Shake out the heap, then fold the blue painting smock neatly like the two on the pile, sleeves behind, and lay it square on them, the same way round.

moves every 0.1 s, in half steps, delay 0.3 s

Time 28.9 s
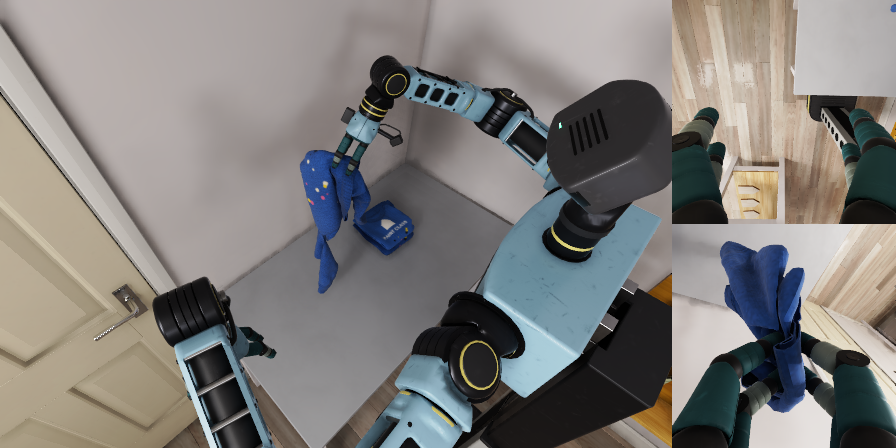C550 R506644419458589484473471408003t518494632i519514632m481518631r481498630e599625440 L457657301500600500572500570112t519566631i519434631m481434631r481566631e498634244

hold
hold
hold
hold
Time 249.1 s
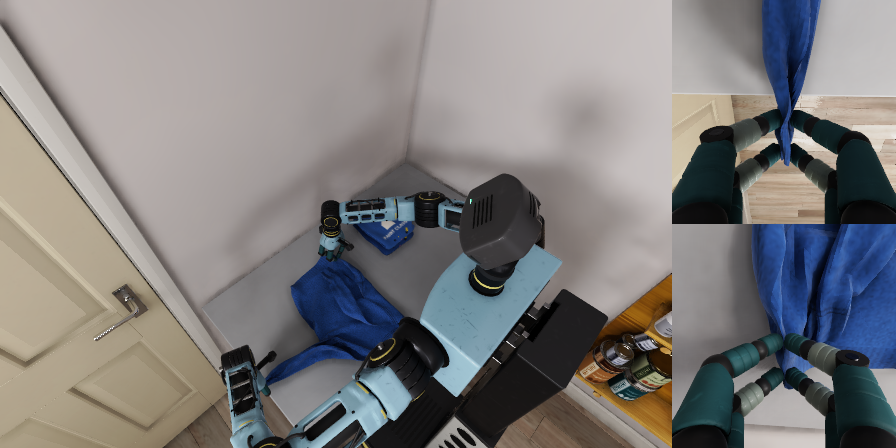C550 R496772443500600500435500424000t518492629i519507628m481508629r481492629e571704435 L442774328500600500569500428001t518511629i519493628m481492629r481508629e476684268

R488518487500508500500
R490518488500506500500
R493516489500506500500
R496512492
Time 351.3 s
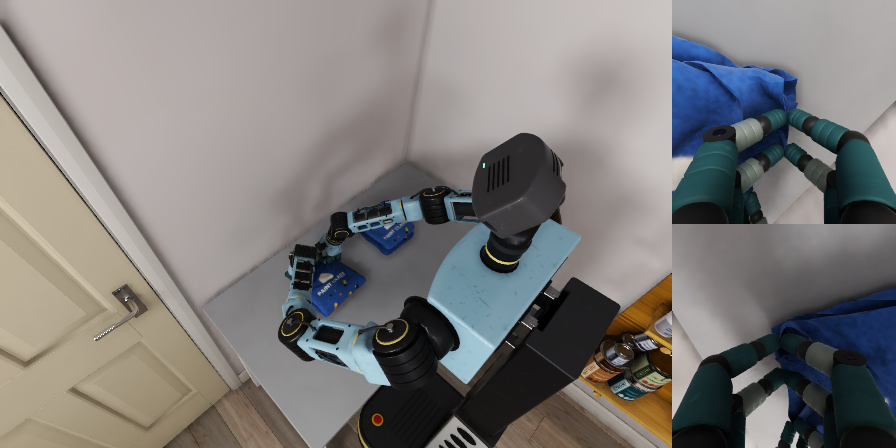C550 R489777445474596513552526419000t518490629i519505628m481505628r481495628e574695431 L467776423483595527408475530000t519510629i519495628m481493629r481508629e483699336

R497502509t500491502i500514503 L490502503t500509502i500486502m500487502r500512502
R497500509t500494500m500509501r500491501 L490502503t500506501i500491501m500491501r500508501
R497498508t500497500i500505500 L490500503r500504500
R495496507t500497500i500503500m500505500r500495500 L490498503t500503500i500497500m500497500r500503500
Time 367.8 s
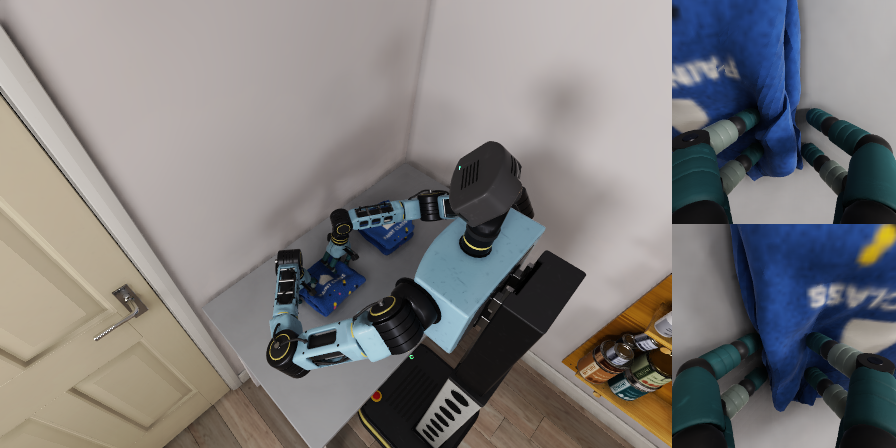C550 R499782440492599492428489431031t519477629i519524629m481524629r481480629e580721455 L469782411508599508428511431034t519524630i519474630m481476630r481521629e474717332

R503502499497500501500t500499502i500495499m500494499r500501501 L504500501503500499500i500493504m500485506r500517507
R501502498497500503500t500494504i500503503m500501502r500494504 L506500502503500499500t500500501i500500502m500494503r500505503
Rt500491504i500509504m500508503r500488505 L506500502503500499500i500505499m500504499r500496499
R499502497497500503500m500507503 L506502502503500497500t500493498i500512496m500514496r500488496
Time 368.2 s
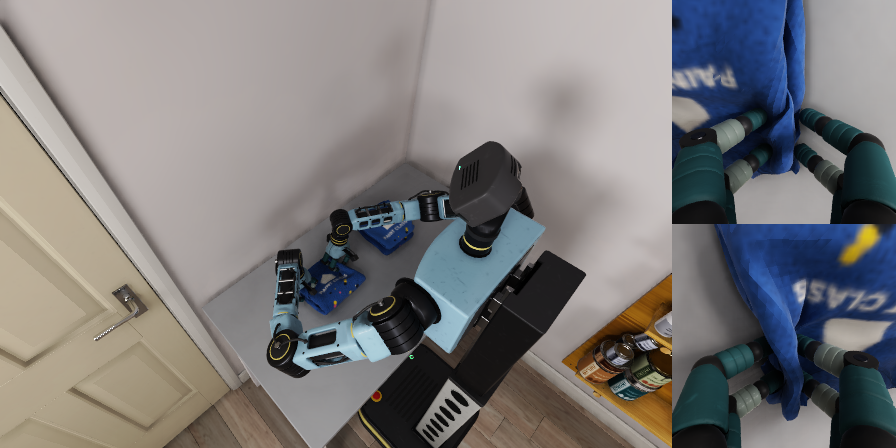C550 R499782439491599491428487431006t519489627i519511627m481513627r481492626e579721454 L470782412509599509428512431030t519522631i519476631m481479630r481520630e474717332

R499502496497500503500i500507503m500508503r500491503 L505502504503500497500t500488496i500520492m500522492r500479492
R498502495496500505500t500501501i500502502m500503503r500497502 L505500504503500497500t500487495i500521492m500521492r500479492
R498502495496500505500t500504499i500495499m500497500r500505499 L505500504504500495500t500486495i500522491m500521491r500480491
R498502495496500505500t500509497i500486495m500487496r500513496 L504500501504500495500r500484493
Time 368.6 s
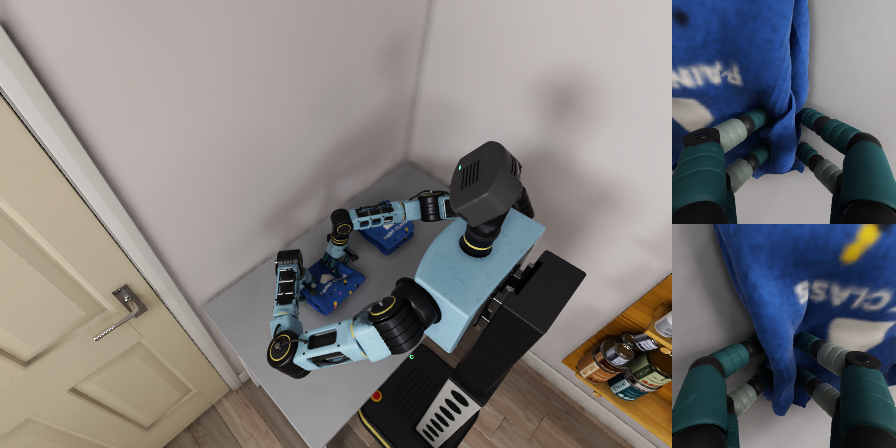C550 R498782439489599490429485432021t519481631i519518630m481517630r481484630e580721454 L471782412510599510429515432022t519519630i519481630m481483630r481516629e474717331

R498504495494500504500t500515494i500476490m500477490r500523490 L504500501506500496500i500516493
R499502497494500506500t500515494i500476489m500476489r500523489 L504500501506500496500t500490496i500517492m500519491r500483492
R501502498493500508500t500513494i500478488m500477488r500521489 L506500502506500494500t500488496i500521490m500522489r500480490
R501502498493500508500t500513494i500478488m500477487r500521488e512502508 L507500505507500492500t500487494i500523488m500523487r500478488
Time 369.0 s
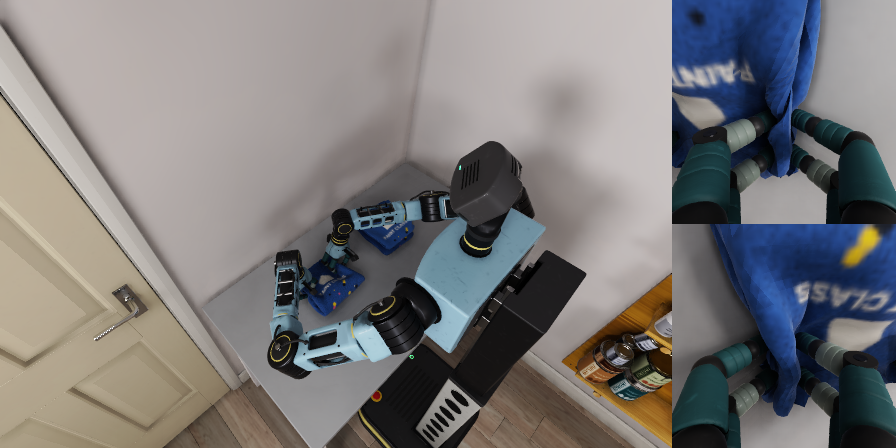C550 R498782438487598488429482432011t519486629i519513629m481513630r481489629e581722455 L471782413513598512429518432006t519511628i519489628m481490628r481509627e474717331

R501502498490500509500t500515493i500475486m500474485r500524486 L505502504510500491500t500485493i500524486m500525485r500476486e498498493
R499502497490500511500i500475485 L505502504510500489500i500525486m500526485r500475486
R499502497490500509500t500515493m500473485 L504502501510500491500
R501502498493500508500i500474485 L504502501506500494500
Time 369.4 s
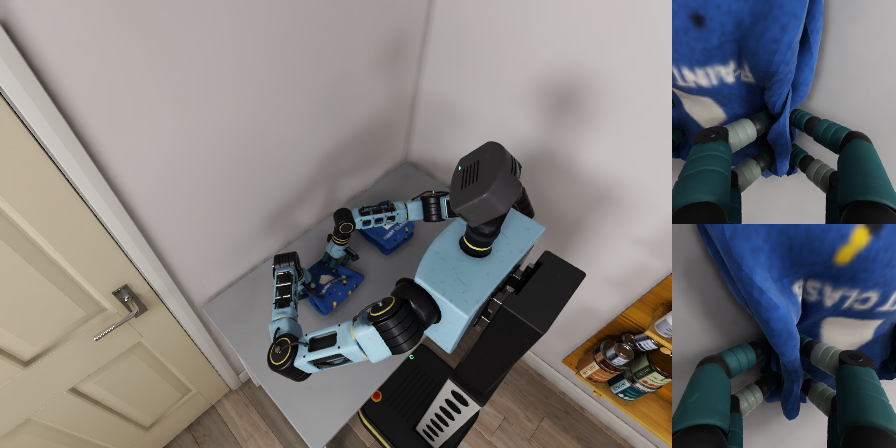C550 R497783438483597484430476433004t519490628i519510628m481511629r481492628e582723455 L472782414517597516430523432005t519511628i519490628m481490629r481508628e474718330

Rr500524486 L502502501506500496500t500484493i500525485
R503502499497500503500m500473484 Lm500527484r500475485
Rr500525485
Rt500516493 Li500526485
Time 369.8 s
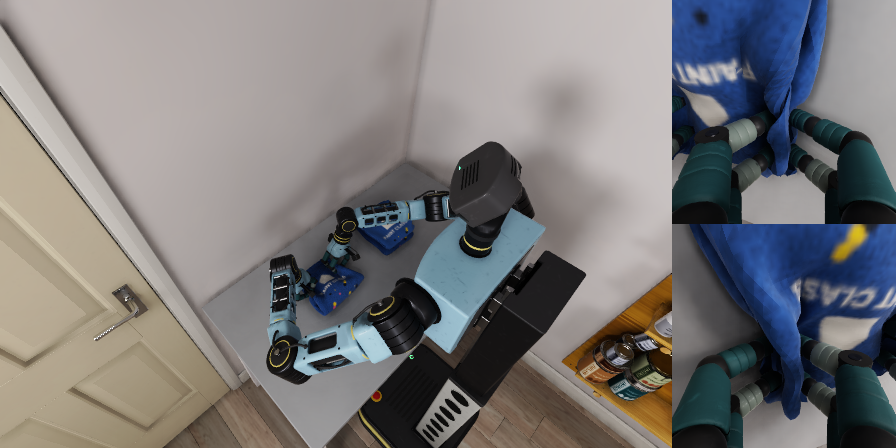C550 R497783437478595479431470434004t519490628i519510629m481511629r481492628e585724456 L472782414521595521431530434005t519510628i519490629m481490629r481508628e474717328

hold
hold
Rt500516492
Ri500473484
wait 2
R501500498 L504500501
R501498498 L504498499
R503494499501500503500 L504494499502502501500
R503490499 L504490499504502501500
R503486499502500505500 L504486499505500504500
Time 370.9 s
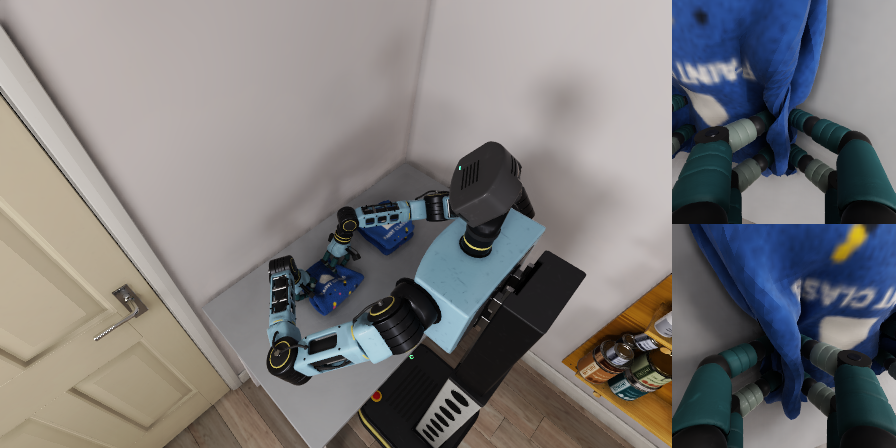C550 R497783437477595478432468434003t518490628i519510629m481511629r481492628e585724456 L472782414522595522432531434004t519510628i519489629m481490629r481508628e474717328

R503480499504500506500 L504480499505500504500
R503476497506500506500 L503476499506500506500
R505474498506500506500 L503474499506500506500
R505474498506500506500 L503474497506500506500
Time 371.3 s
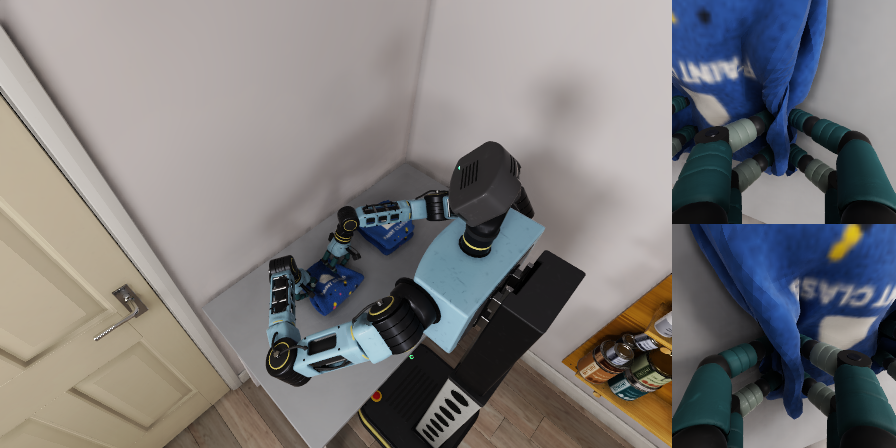C550 R497781437476595479432468434003t518490628i519510629m481511629r481492628e586724457 L472781414522595523431532435004t519510628i519489629m481490629r481508628e474717326

R504474499506500506500 L503472497507500505500
R503474499506500506500 L505472498507500505500
R503472499506500506500 L505472498507500505500
R504472499506500506500 L504474499506502506500
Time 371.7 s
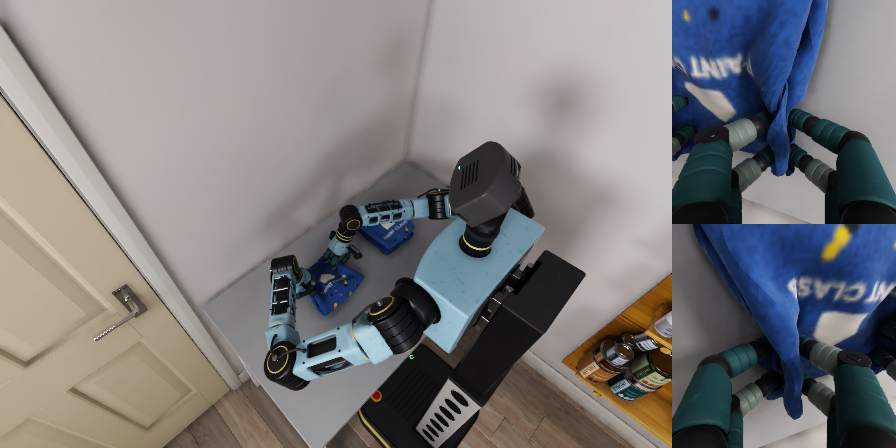C550 R497777437472595483433468433003t518490628i519510629m481511629r481492628e588724459 L472777414518595527430531436004t519510628i519489629m481490629r481508628e473715324

R505472498506500508500 L504474499508502507500
R505474498506500508500 L503474499508500507500
R503474497506500506500 L503474497507500505500
R503474499506500506500 L503472497507500505500
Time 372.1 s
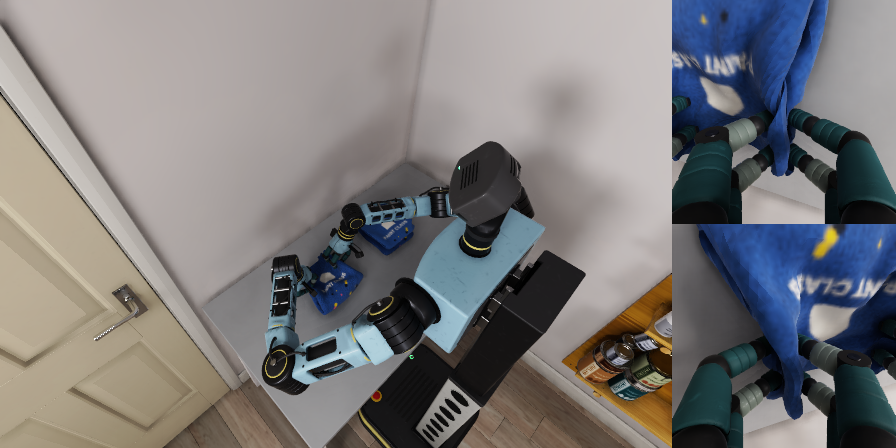C550 R497773437469594486434468432003t518490628i519510629m481511629r481492628e589723460 L473773414515594530429532437004t519510628i519489629m481490629r481508628e473714321

R503474499506500506500 L503472497507500505500
R504474499506500506500 L504474499506500506500
R505476498504500506500 L504476499506500506500
R504480499504500506500 L504480499505502504500
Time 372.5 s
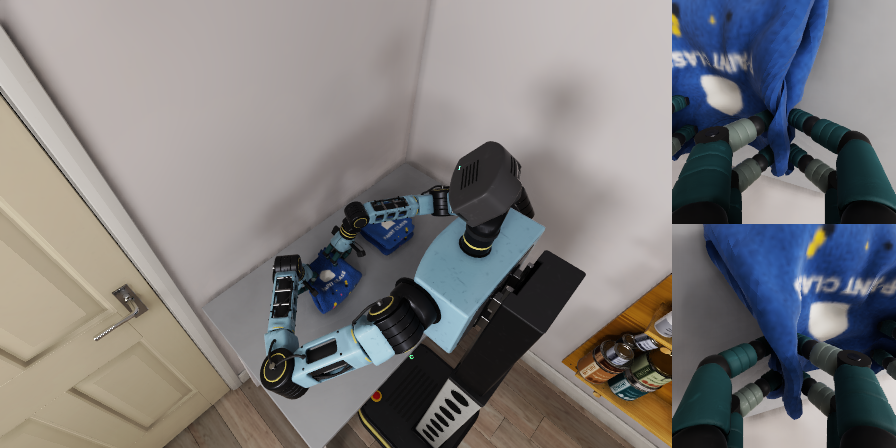C550 R497769437465593489436468430003t518490628i519510629m481511629r481492628e591722461 L473769413512593534428532439004t519510628i519489629m481490629r481508628e473712318

R503482499 L503484499505502504500
L503488499
R503492499501500503500 L503492499
L503494499
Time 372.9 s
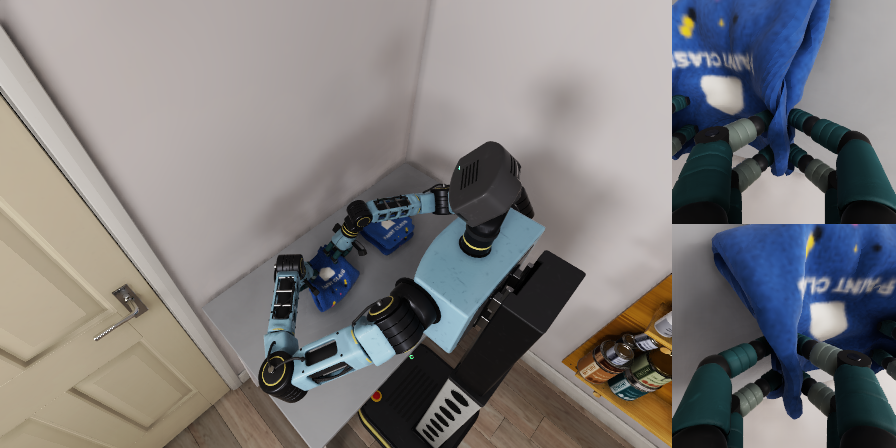C550 R497765437462592492437468429003t518490628i519510629m481511629r481492628e592722462 L473765413509592538427532440004t519510628i519489629m481490629r481508628e472710316

hold
R504498501
hold
hold
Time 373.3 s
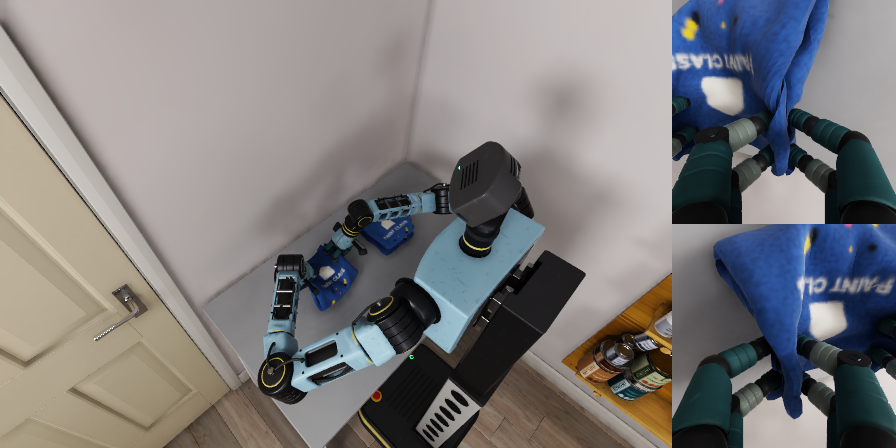C550 R497763436460592493437468429003t519490628i519510629m481511629r481492628e592722463 L473763413508592539426532441004t519510628i519489629m481490629r481508628e472710315

hold
R503498499
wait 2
R502496501 L503496499
R502494501 L503492499
R502490501502500501500 L502490501502500501500
R502488501 L502488501
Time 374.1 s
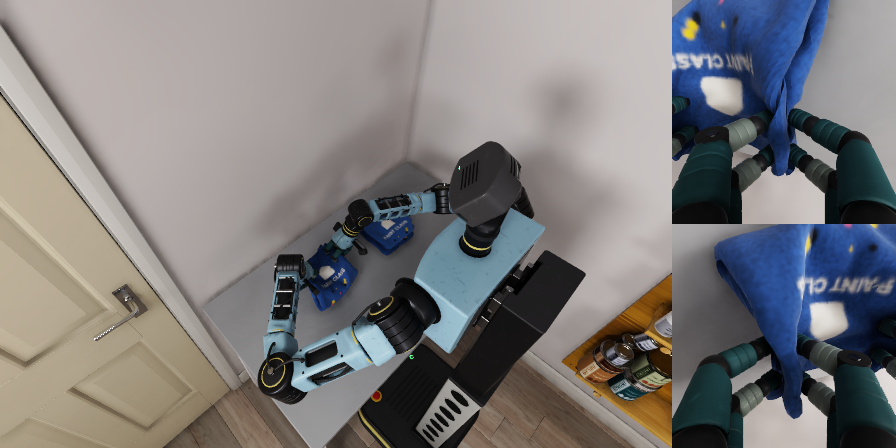C550 R497763437460592493437468429003t519490628i519510629m481511629r481492628e592722463 L473763413508592539426532441004t519510628i519489629m481490629r481508628e472710315

R502486501 L504486501501500503500
R504484501502500501500 L504484501
R504482501 L504482501501500503500
R503480503503500503500 L503480503501500503500
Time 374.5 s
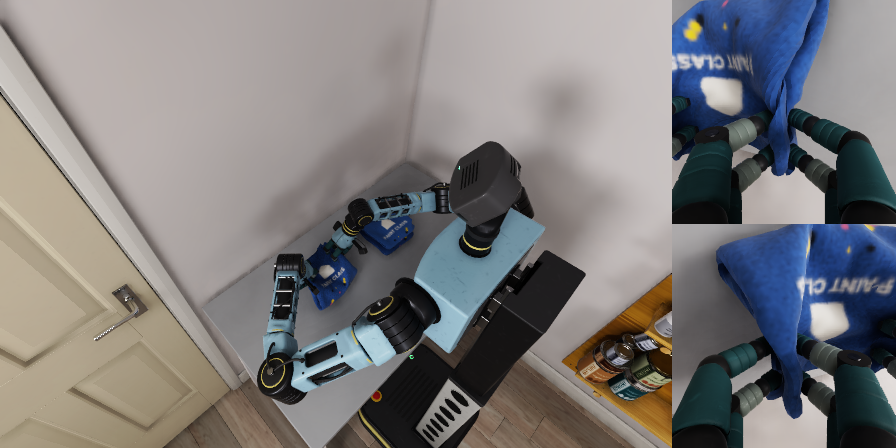C550 R497762437460592494437468429003t519490628i519510629m481511629r481492628e592721463 L473762413508592540426532441004t519510628i519489629m481490629r481508628e472709315

R504478506 L505478504503500503500
R504474506503500503500 L505474504
R506472506 L506472506503498503500
R506470506504500501500 L508470507
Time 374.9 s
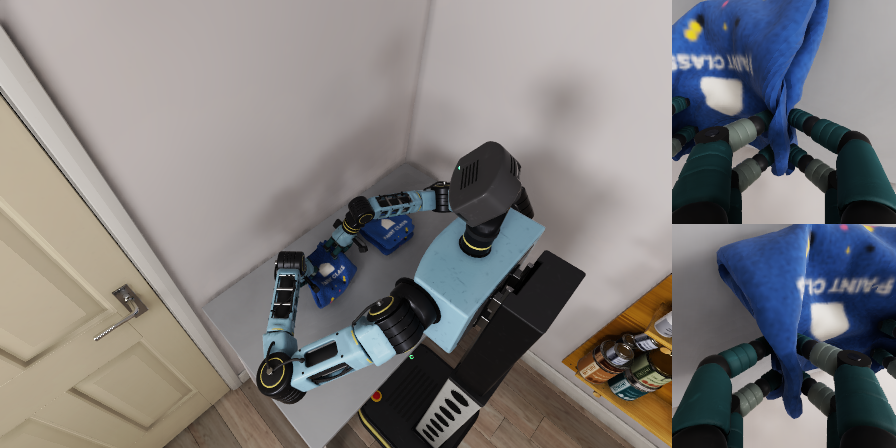C550 R497759437459591495438469428003t519490628i519510629m481511629r481492628e591720463 L473759414507591540426531441004t519510628i519489629m481490629r481508628e472709315

R507470509504500501500 L507470509502500505500
R509470512506500502500 L509468512502500505500
R510468512505500504500 L510468512502500505500
R514468515 L512468513503500503500
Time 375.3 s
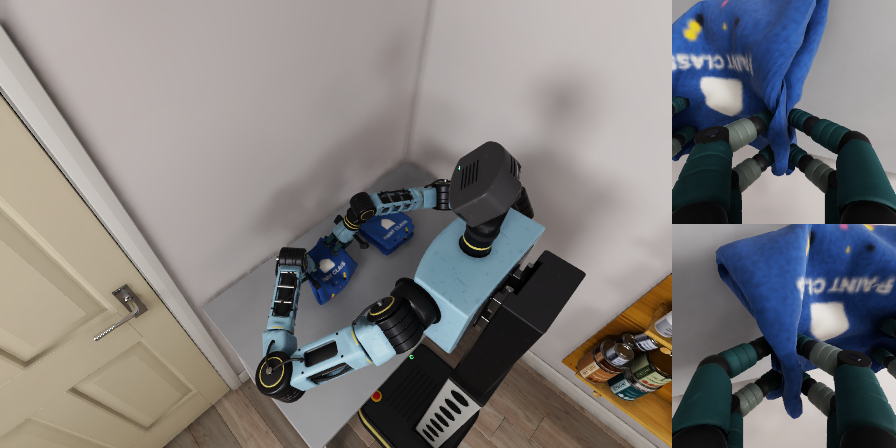C550 R498754438459591497438469428003t519490628i519510629m481511629r481492628e592719465 L474754415505591541426531441004t519510628i519489629m481490629r481508628e471708315

R515468516503500503500 L514468515505500504500
R515468516505500504500 L515468516505500504500
R515470516 L517470517502500505500
R517470517504502501500 L517470519502500505500
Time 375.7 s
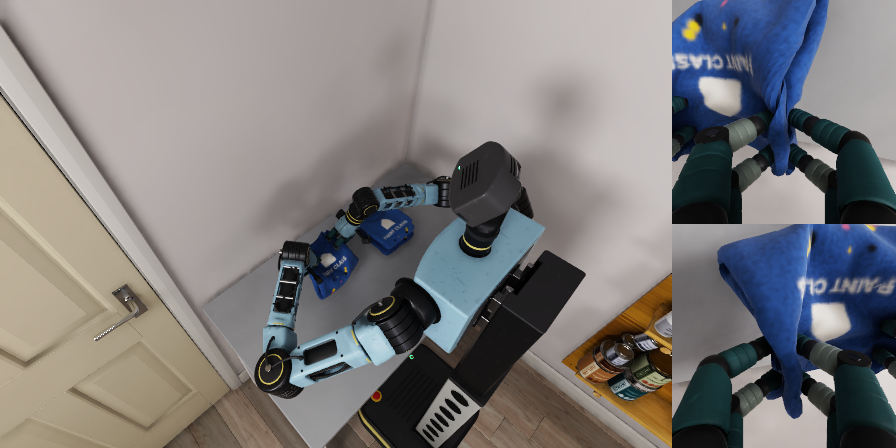C550 R499749441457590499439470427003t519490628i519510629m481511629r481492628e593717466 L475749417502590543425530441004t519510628i519489629m481490629r481508628e471707317

R521470518504502501500 L520470522
R527470525 L525470526
R533470531502502501500 L531468532501502503500
R540470538503504499500 L537470539
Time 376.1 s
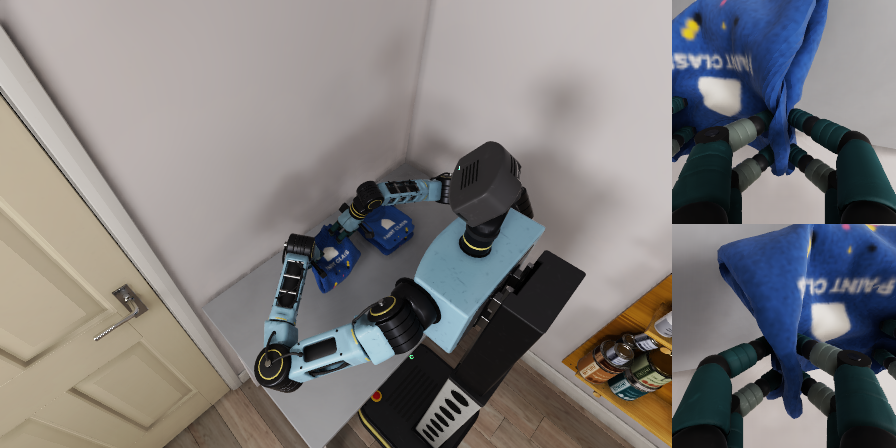C550 R501744444456590502439471427003t519490628i519510629m481511629r481492628e595716469 L477744420500590545424529442004t519510628i519489629m481490629r481508628e470708320

R545470542 L541470545501504503500
R547470547 L546472550
R550474550502504501500 L549474552
R554478551 L551476552501502503500
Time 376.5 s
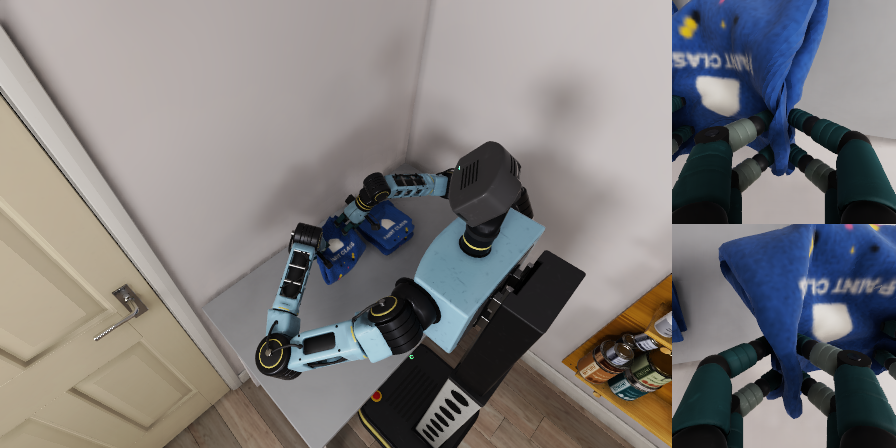C550 R507739449455589504438472427003t519490628i519510629m481511629r481492628e599714471 L482739426499589545423528442004t519510628i519489629m481490629r481508628e469709327

R555482549502504501500 L553480553
R553486549 L552486551501504503500
R551492546501504498500 L550490550
R551496546 L551494548500504500500
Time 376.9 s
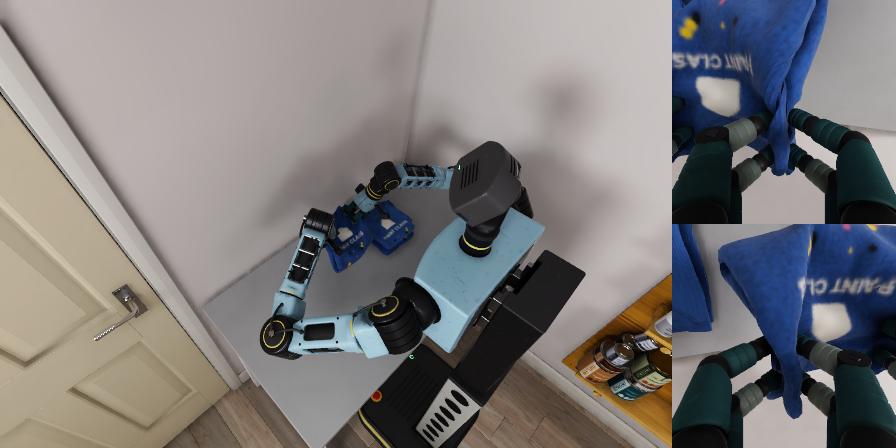C550 R515735458455589505436472428003t519490628i519510629m481511629r481492628e608711475 L490735435499589545422528443004t519510628i519489629m481490629r481508628e470710338

R553498547501504498500 L550496550
R555498549 L552498551500504500500
R556498550500504500500 L553498553
R556498550 L554498551502504501500
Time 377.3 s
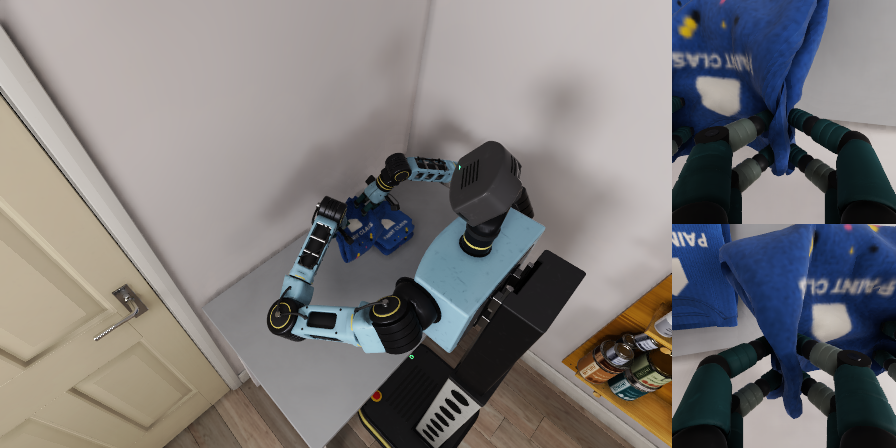C550 R524734466455589506435473429003t519490628i519510629m481511629r481492628e618709476 L498734444499589545421527445004t519510628i519489629m481490629r481508628e473710350

R556498550500504500500 L554498551
R555498547 L553498549502504501500
R554498545 L551498548
R551498542501504498500 L548498545
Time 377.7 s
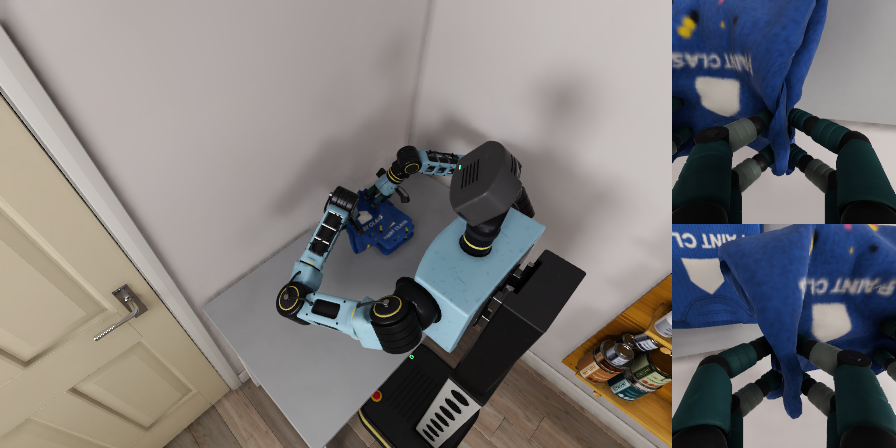C550 R533734475455589507434472430003t519490628i519510629m481511629r481492628e630705477 L507734453500589545420527446004t519510628i519489629m481490629r481508628e477710361

R547498540 L545498542503504499500
R542498536 L542498538
R540500531502502501500 L537498532
R537500528502504501500 L534500529500502500500i500527484
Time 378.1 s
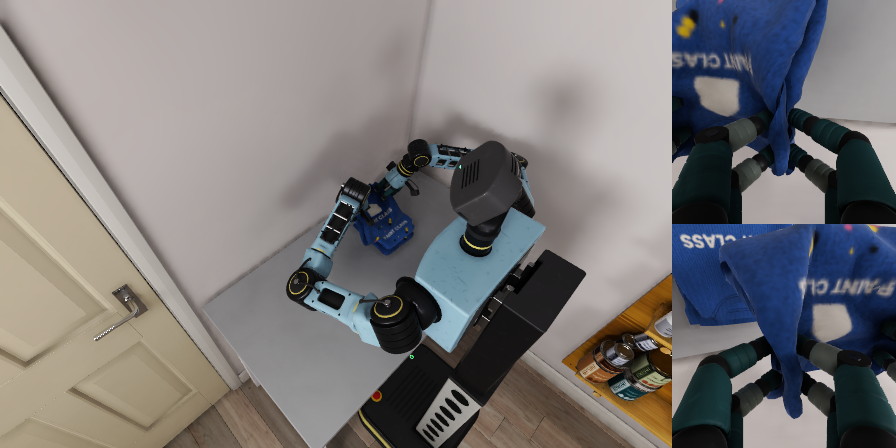C550 R542734483456589508433473431003t518490628i519510629m481511629r481492628e640700475 L516734461500589545419527447004t519510628i519489629m481490629r481508628e483709371

R534502525 L531500526500502500500
R532502524 L529502525
R529504521 L528504523502502501500
R527504518 L527504520
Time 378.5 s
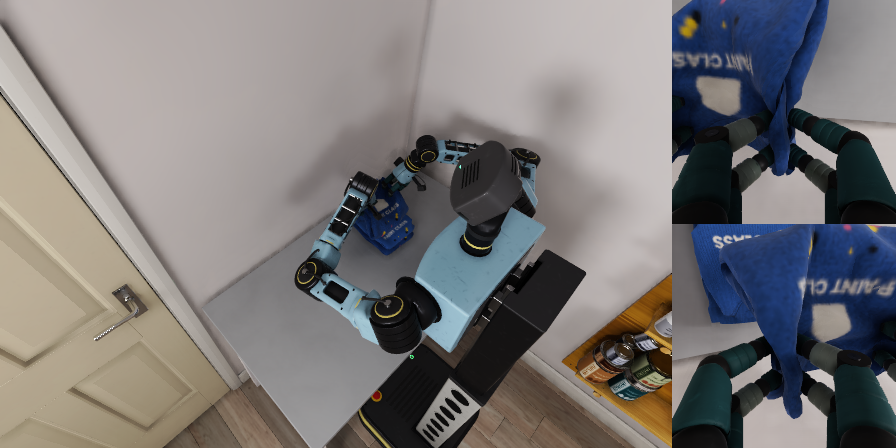C550 R549734489456589509431473432003t518490628i519510629m481511629r481492628e648695473 L522734468501589545419527449004t519510628i519489629m481490629r481508628e488708377

R524506515500502500500 L524506517502502501500
R521504514 L519506513
R519506511 L517506511500502500500
R516506508 L514506507
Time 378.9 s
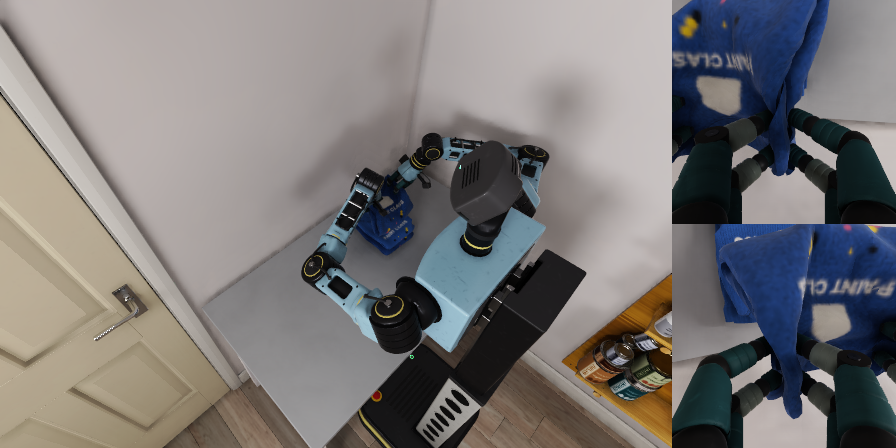C550 R554735493456589509431473433003t518490628i519510629m481511629r481492628e652691472 L527735472502589545418527449004t519510628i519489629m481490629r481508628e492707381

R515506505 L513504507501502498500
R511504504500502500500 L511504504
R509502503 L509504503
R508502503
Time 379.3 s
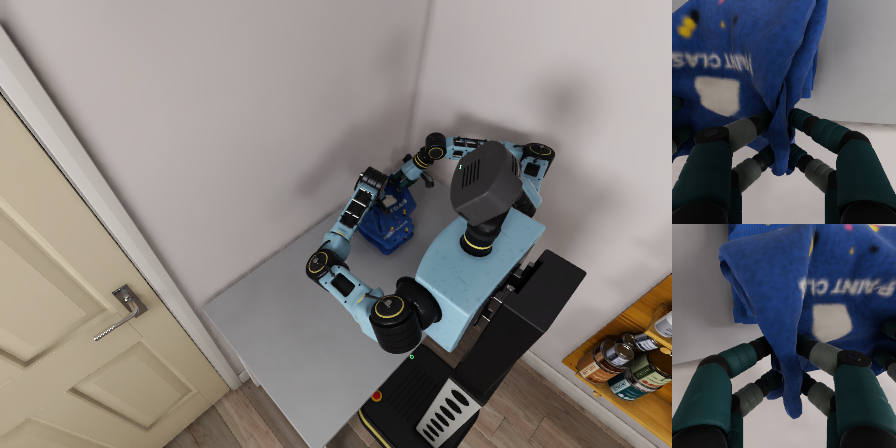C550 R557736495456589510431473433003t518490628i519510629m481511629r481492628e655689470 L530736474502589545418527450004t519510628i519489629m481490629r481508628e495707383

R506502500 L506502500
R504502499 L504502499
L504500499500502500500
R503500499
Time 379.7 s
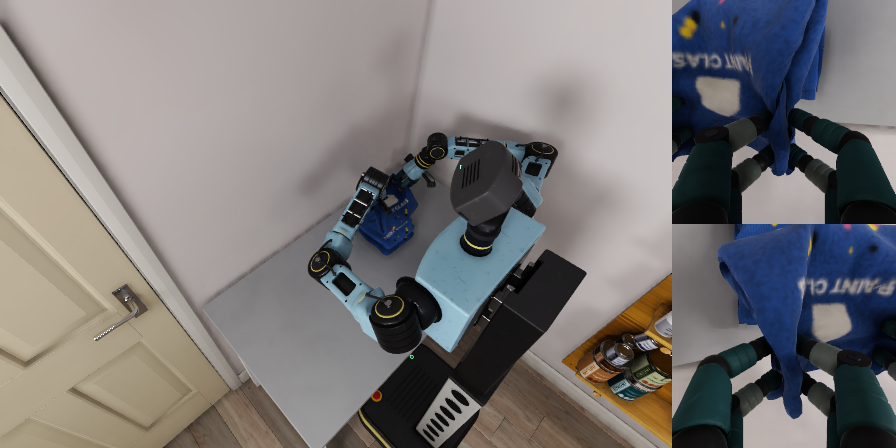C550 R558737496456589510430473434003t518490628i519510629m481511629r481492628e656687470 L531737476503589545418528450004t519510628i519489629m481490629r481508628e496707384

hold
hold
hold
hold
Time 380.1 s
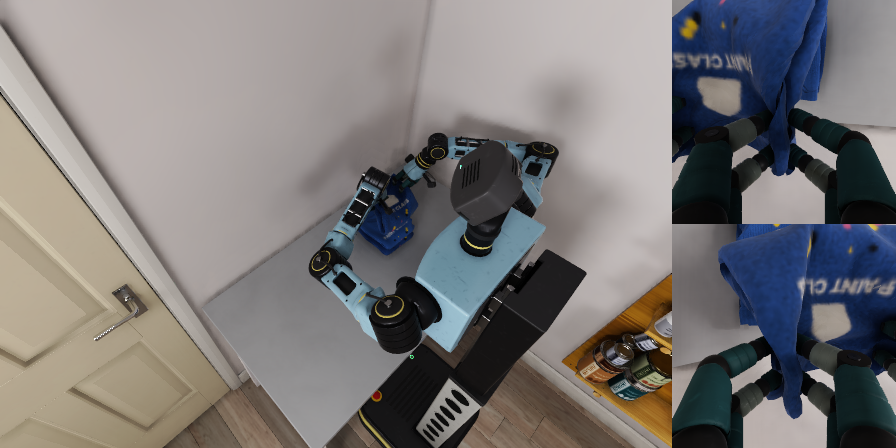C550 R559738496456589510430473434003t518490628i519510629m481511629r481492628e657687469 L532738476503589545417527451004t519510628i519489629m481490629r481508628e496707385

hold
R500496494 L498498495
R498496493
hold
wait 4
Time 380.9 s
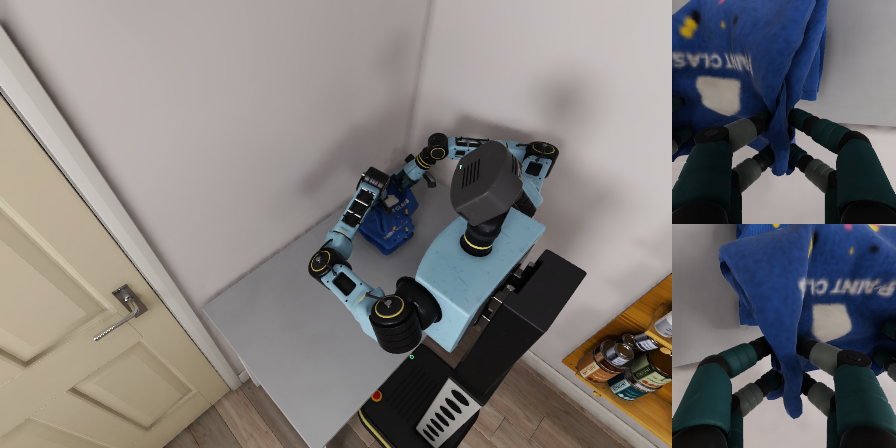C550 R559737496456589510430473434003t518490628i519510629m481511629r481492628e657687469 L532738476503589545417528451004t519510628i519489629m481490629r481508628e496707384

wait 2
R501500496 L499500496
L502500494
R502502494 L503502492
R503504492 L503504491
R504506489r500525485 L504508489
R504510489 L504510489
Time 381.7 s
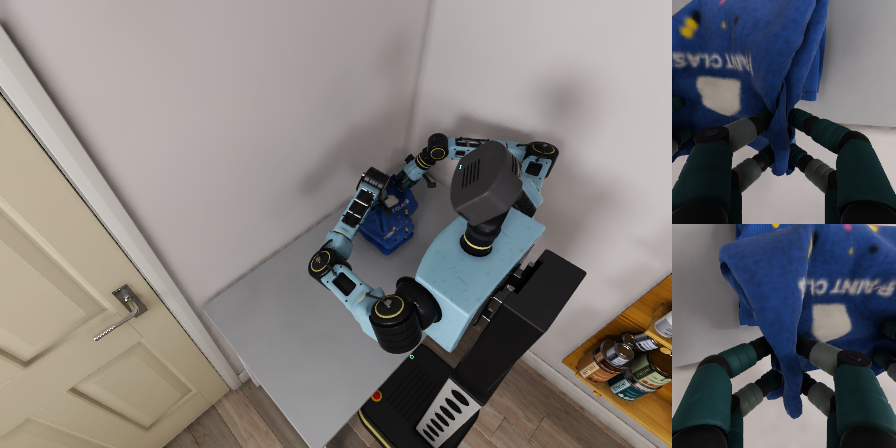C550 R559738496456589510430473434003t518490628i519510629m481511629r481492628e657687469 L532738476503589545417528451004t519510628i519489629m481490629r481508628e496707384

R505512487 L505512487
R505514487 L503514486
R507516487m500472484 L503516486
R504516489 L503516486
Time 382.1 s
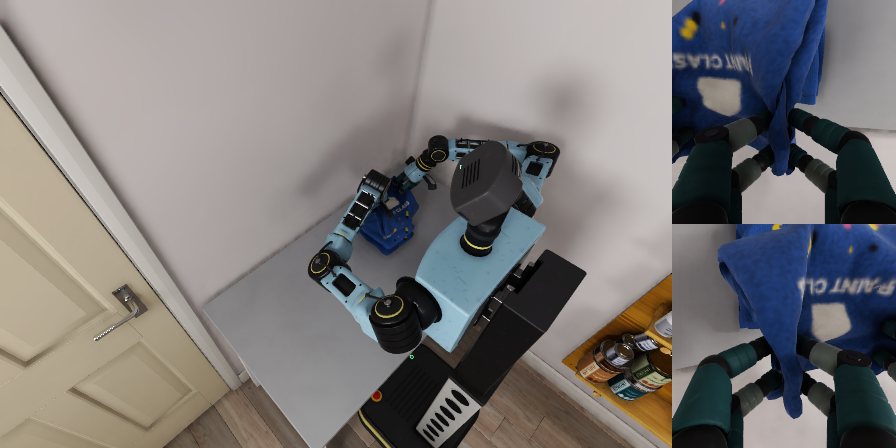C550 R559739495456589510430473434003t518490628i519510629m481511629r481492628e657686469 L532739474503589545417528451004t519510628i519489629m481490629r481508628e496708384

R504516489 L504516489e495502496
R503516491 L503516491
R503516492 L503516492
R502516494r500526484 L501516492
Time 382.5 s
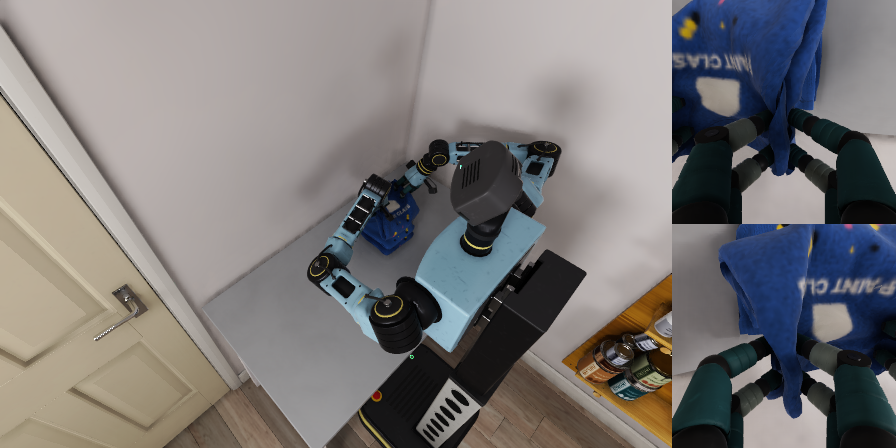C550 R560742493456589510430473434003t518490628i519510629m481511630r481492628e658685469 L533742472503589545417528451004t519510628i519489629m481490629r481508628e495710382

R502516494499502497500 L500516494
R501516496 L499516496
R499516497495502496500 L499516497496502499500
R498518499493500495500 L498518499493502495500
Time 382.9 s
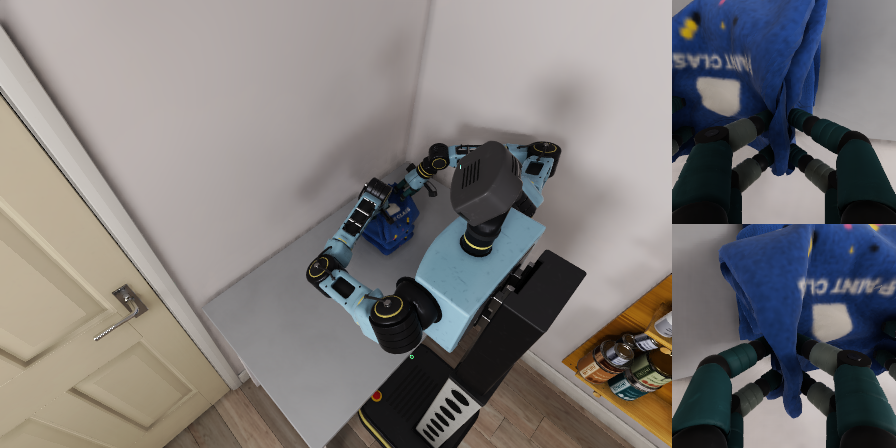C550 R560745492456589510430473434003t518490628i519510629m481511630r481492628e658686468 L533745472503589545417527451004t519510628i519489629m481490629r481508628e495711381

R497516501491500495500 L497518501492500493500
R497516503489500494500 L495516502490500492500
R494516504489500494500 L494516504490500492500
R494516506489500494500 L494514506491502490500
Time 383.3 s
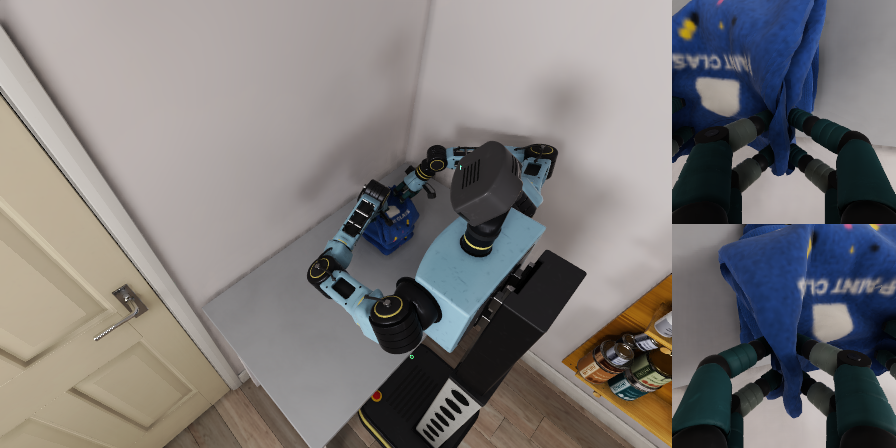C550 R560748492458590507429472435003t518490628i519510629m481511630r481492628e657688469 L533748472505590543417527451004t519510628i519489629m481490629r481508628e495712381

R492516510492500493500 L493514508493500491500
R492514510492500493500e475522510 L490514509493500491500
R492512510491500495500m500472483 L493514508494500494500
R493510508493500495500 L493512508494500494500
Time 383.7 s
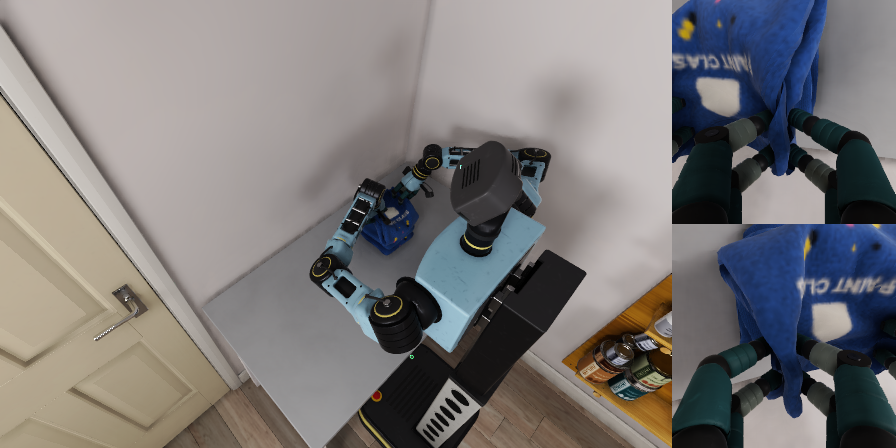C550 R560751493461592501428471437003t518490628i519510629m481511630r481492628e654692470 L532751473509592537419529449004t519510628i519489629m481490629r481508628e497711382

R494508506493500495500 L494508506
R494506504 L494506504497500497500
R497504503 L497502503
R497502501498500499500 L497502501498502499500
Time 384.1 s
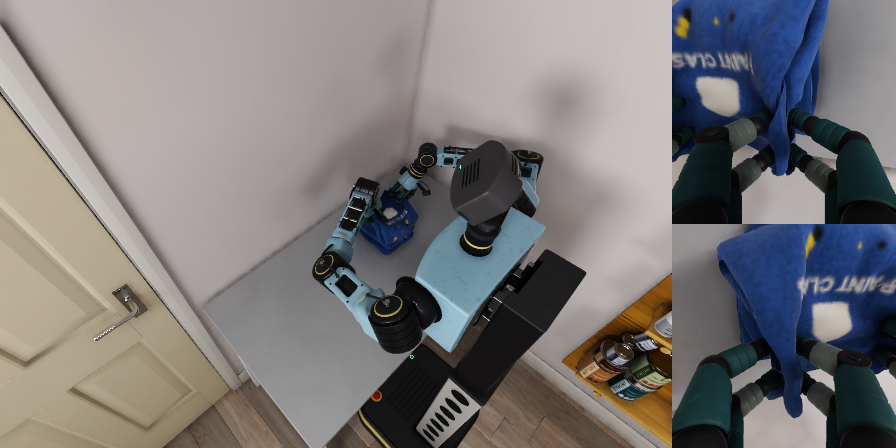C550 R558754495464593497427470438003t518490628i519510629m481511630r481492628e650696472 L531754475513593533420530448004t519510628i519489629m481490629r481508628e499711384

hold
hold
hold
hold
